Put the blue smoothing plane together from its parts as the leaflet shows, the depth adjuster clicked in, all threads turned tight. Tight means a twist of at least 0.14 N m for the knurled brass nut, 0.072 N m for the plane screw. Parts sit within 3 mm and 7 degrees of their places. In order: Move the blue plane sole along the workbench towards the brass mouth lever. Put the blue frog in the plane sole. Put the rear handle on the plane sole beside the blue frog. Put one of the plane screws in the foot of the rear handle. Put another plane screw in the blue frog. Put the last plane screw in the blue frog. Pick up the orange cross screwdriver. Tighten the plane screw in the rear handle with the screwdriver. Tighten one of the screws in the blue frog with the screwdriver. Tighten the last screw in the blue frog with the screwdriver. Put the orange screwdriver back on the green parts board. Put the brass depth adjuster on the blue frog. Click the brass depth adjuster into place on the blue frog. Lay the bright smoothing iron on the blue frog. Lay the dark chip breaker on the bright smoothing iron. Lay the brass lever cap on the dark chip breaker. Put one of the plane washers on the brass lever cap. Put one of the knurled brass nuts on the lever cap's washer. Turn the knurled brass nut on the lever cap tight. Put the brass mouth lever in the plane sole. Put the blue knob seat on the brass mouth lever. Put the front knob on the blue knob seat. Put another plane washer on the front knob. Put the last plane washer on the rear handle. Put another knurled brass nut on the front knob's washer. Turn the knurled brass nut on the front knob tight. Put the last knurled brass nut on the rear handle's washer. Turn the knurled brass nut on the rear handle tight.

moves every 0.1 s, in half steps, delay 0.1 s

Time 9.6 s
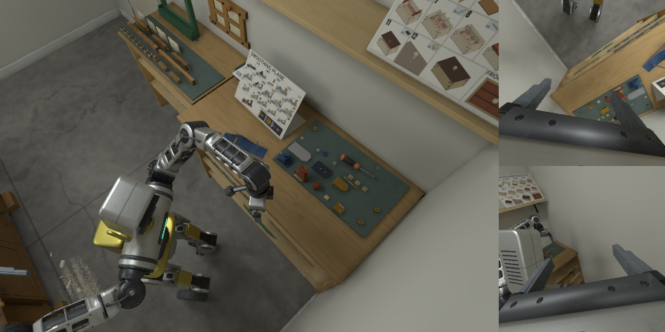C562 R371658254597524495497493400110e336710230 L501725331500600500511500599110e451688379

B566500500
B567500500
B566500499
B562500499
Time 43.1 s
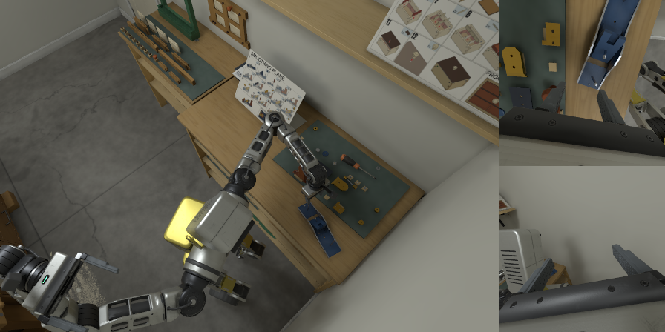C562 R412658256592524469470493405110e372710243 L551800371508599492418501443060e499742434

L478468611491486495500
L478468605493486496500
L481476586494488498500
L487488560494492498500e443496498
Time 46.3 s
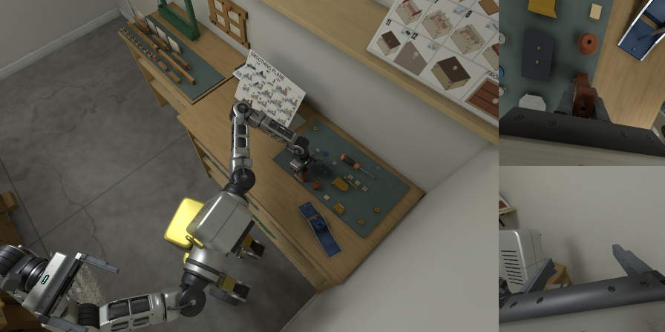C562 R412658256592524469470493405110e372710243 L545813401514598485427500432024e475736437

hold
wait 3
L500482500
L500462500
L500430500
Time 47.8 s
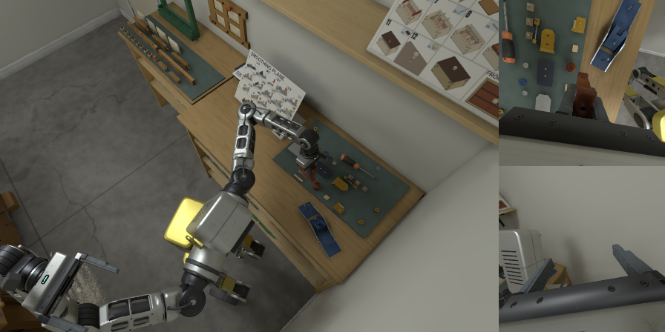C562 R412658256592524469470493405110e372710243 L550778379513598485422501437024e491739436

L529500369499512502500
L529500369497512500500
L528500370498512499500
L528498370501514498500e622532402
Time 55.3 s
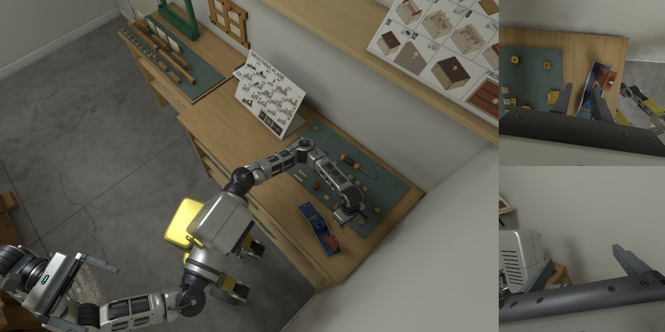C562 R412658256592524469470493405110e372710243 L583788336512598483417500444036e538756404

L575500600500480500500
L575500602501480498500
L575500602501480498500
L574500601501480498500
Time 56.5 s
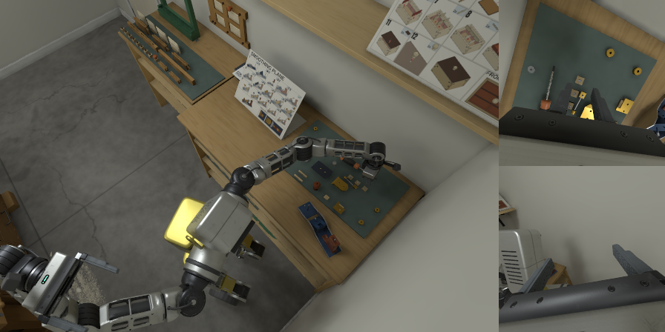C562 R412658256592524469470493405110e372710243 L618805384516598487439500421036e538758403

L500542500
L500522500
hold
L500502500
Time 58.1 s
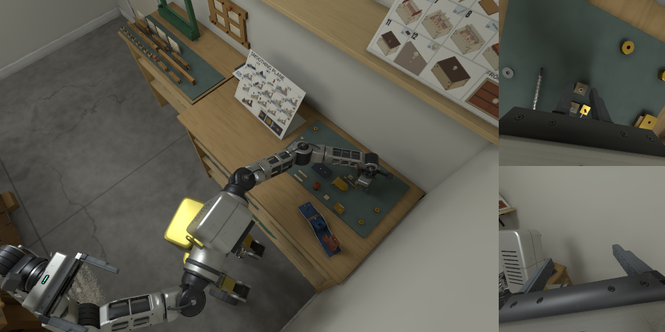C562 R412658256592524469470493405110e372710243 L619822383517598487439500421030e538764401

hold
hold
hold
L502500501502500501470
hold
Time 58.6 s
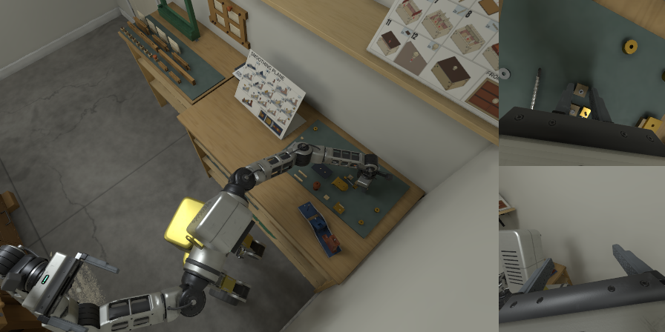C562 R412658256592524469470493405110e372710243 L619823383517598487439500421030e538764400

L500500500500500500500
hold
hold
hold
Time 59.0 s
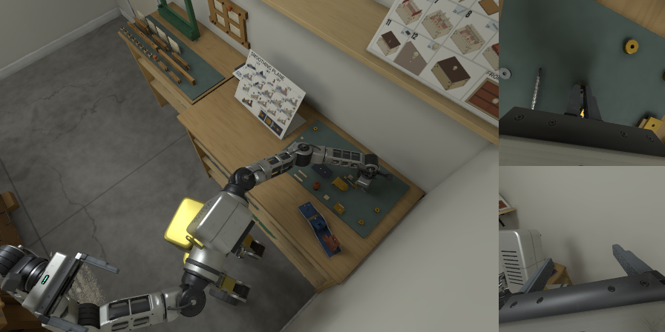C562 R412658256592524469470493405110e372710243 L619823384516598487439500421008e538764400

L500490497
L497480495
L485478484500504500500
L467482468500508500500
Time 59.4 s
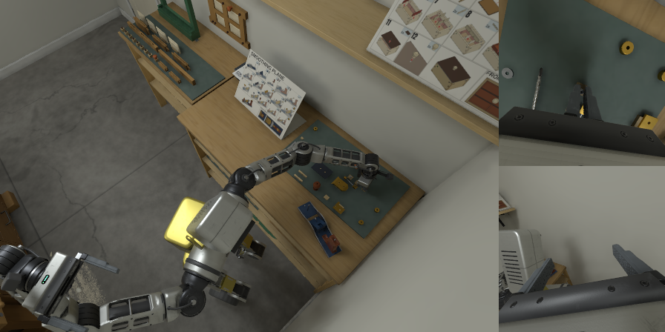C562 R412658256592524469470493405110e372710243 L617820382516598487438500421008e537763402

L445486444500512500500
L427486426499516502500
L416486414500520503500e478486531
L411486410500522503500e484490521
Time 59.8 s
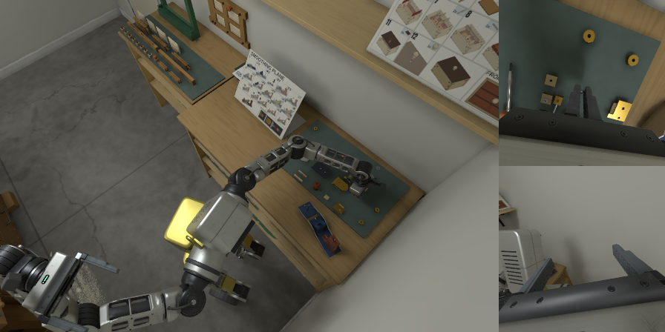C562 R412658256592524469470493405110e372710243 L603816367515598486429501429008e532761410

L410486406499522502500e490498512
L410486406499522502500e497502503
L410486406499522502500
L411486407499522502500
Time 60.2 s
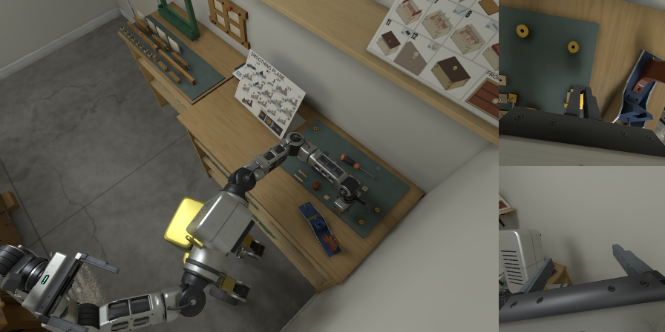C562 R412658256592524469470493405110e372710243 L583813347512598483419500442008e531761412

L414486410499520502500
L420488415499520502500
L437494435500516500500
L459502456500510500500
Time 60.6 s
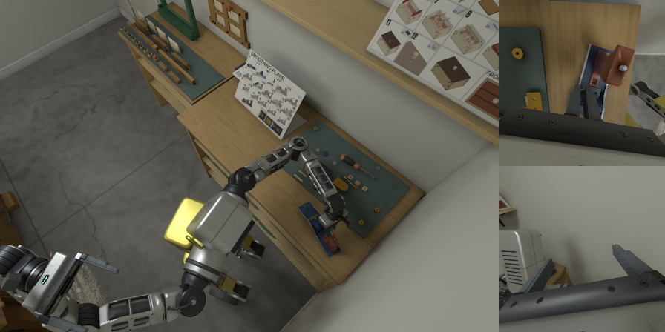C562 R412658256592524469470493405110e372710243 L566811329510598482411500454008e534764406

L479512479
L492520493499502502500
L498514499
hold
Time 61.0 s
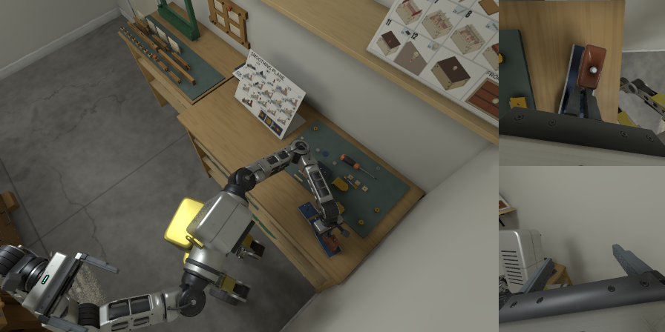C562 R412658256592524469470493405110e372710243 L563814326509598481410499456008e535766405

hold
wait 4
L500510500
L500522500
L501532498
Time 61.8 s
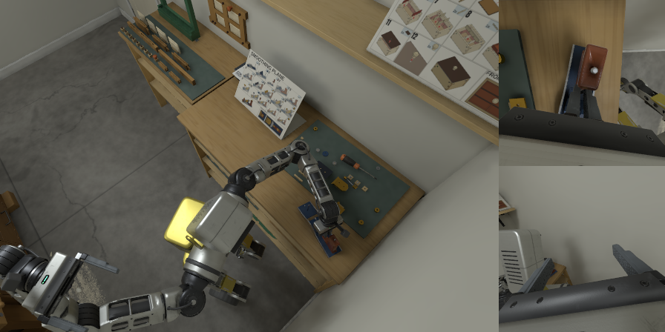C562 R412658256592524469470493405110e372710243 L564815326509598481410499456008e535766405

L501534498
L498526499
L499518502
L500510500
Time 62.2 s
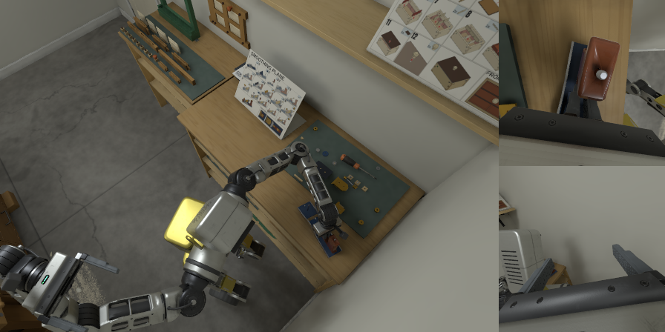C562 R412658256592524469470493405110e372710243 L564821326509598481410499456008e534768404

L500506500
L500504500
hold
hold
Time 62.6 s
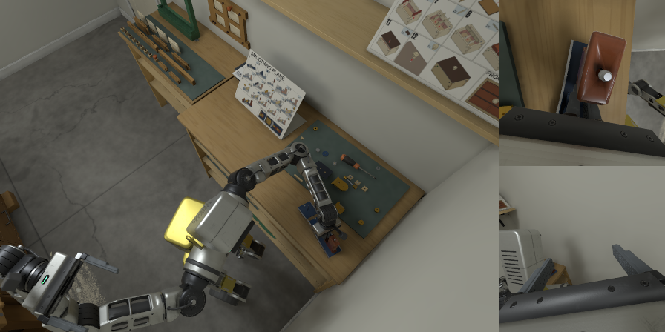C562 R412658256592524469470493405110e372710243 L564823326509598481410499456008e534769404

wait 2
L500502500
L500504500
L500506500
hold
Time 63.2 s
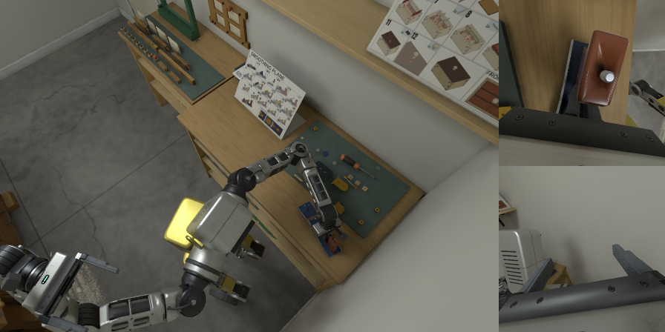C562 R412658256592524469470493405110e372710243 L564824326509598481410499456008e534769404

hold
hold
L500498500501500498522
hold
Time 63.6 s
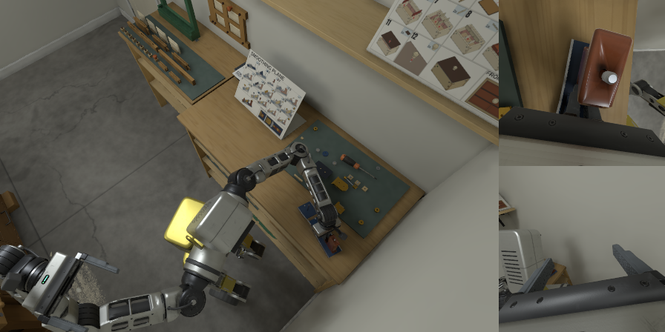C562 R412658256592524469470493405110e372710243 L564824326509598481410500456028e534769404

L500500500500500500500
hold
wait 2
L500492500
L500478500
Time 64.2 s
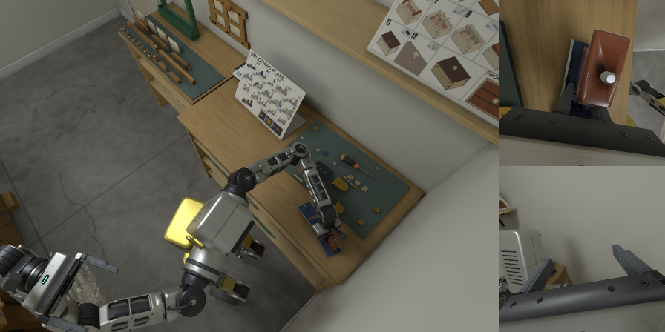C562 R412658256592524469470493405110e372710243 L564823326509598481410500456030e534769404

L502458504500502500500
L505438507500506500500
L513440525503516497500
L526460549507534495500
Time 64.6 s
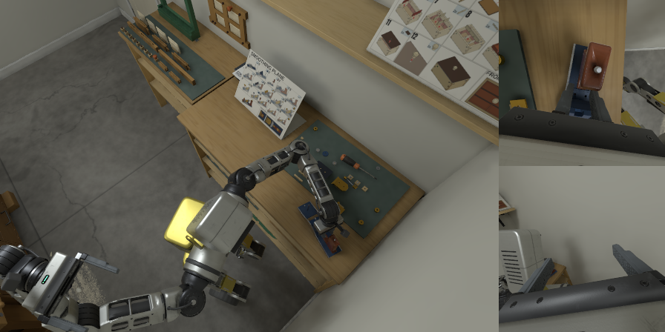C562 R412658256592524469470493405110e372710243 L564813327509598481409500459030e535766405

L542482576510550495500
L554494597512564495500
L559500606514574493500
L560500611514578493500
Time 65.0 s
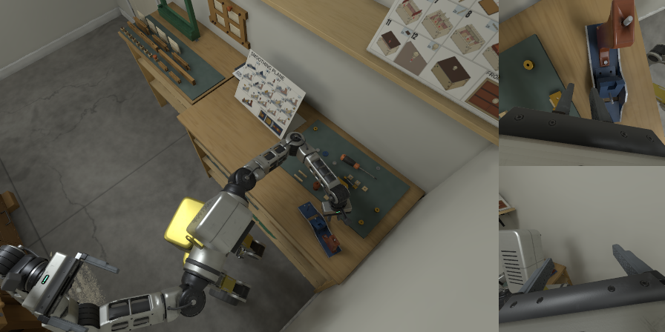C562 R412658256592524469470493405110e372710243 L576810348506599487400507506030e529759414

L560500611512578495500
L562500612511576496500
L562500612511576496500
L560500611513578498500
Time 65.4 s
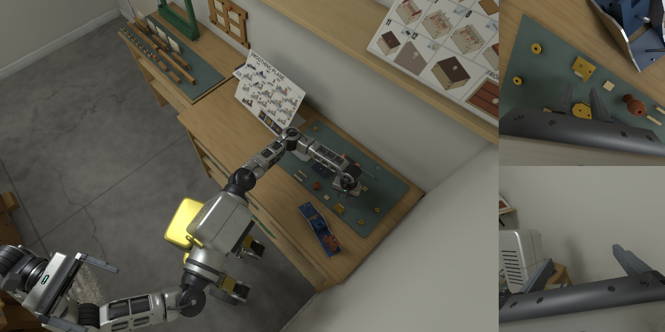C562 R412658256592524469470493405110e372710243 L589809373503600492420507559030e527757417

L557502608511576499500
L557502602510574501500e519492482
L547504586507562501500
L534506561506546500500
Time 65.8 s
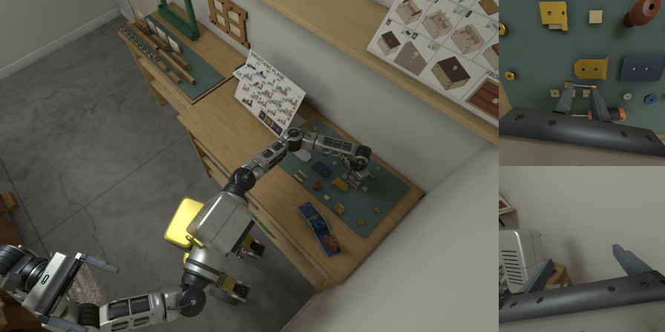C562 R412658256592524469470493405110e372710243 L601810395500600497460502592030e530755413

L521514537506528500500
L511520515
L504518501
L501508498
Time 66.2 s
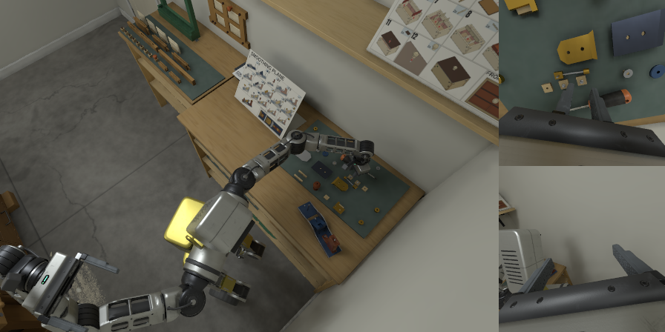C562 R412658256592524469470493405110e372710243 L603813400500600500472500596030e532756411

hold
L500500500
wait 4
L500508500
L500520500
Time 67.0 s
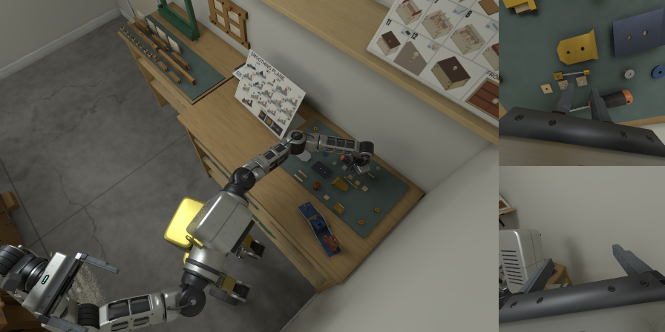C562 R412658256592524469470493405110e372710243 L603814400500600500472500596030e532757411

L501534498500502500500
L501544498
L500538500
L499524502
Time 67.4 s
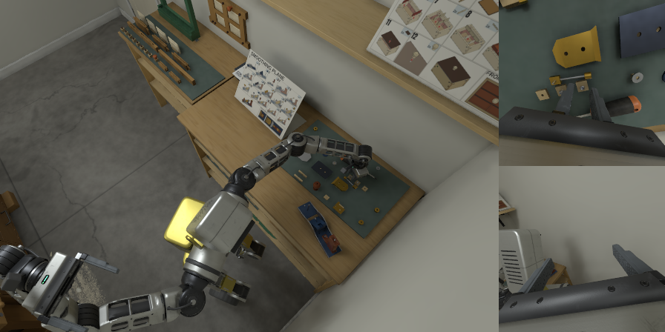C562 R412658256592524469470493405110e372710243 L604822399500600500473500596030e533759410

L500512500
hold
L500500500
hold
L500500500500500500470
hold
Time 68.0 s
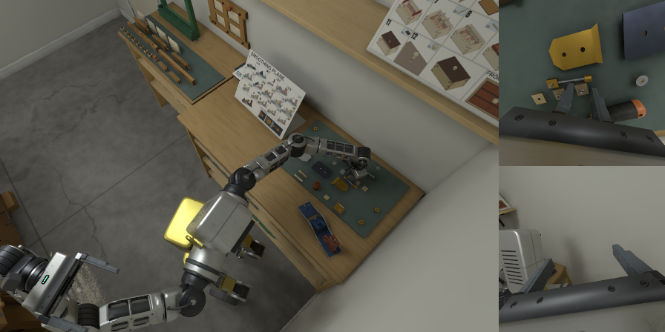C562 R412658256592524469470493405110e372710243 L603824399500600500473500596030e533760410

hold
hold
hold
hold
hold
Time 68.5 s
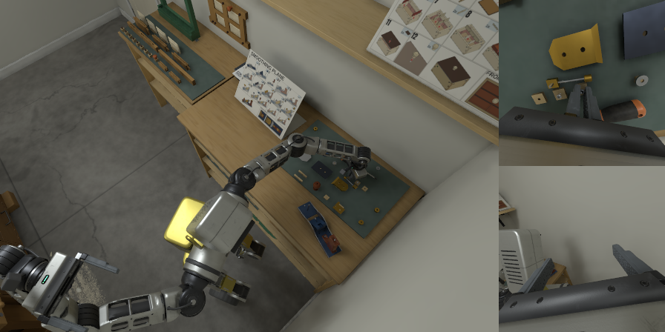C562 R412658256592524469470493405110e372710243 L604824399500600500473500596008e533760410

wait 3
L500482500
L500462500
L498434496500496500500
L492418488500490500500
